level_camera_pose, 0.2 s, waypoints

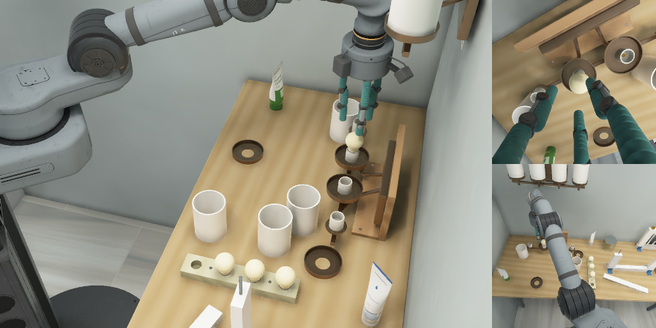R 239 837 998, 2 100 0, 1 0 -100, 50. Camera 1010, 0 70 72, 100 0 0
R560709499502600500501500400050

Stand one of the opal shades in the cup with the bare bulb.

R560708509504600500541498409069
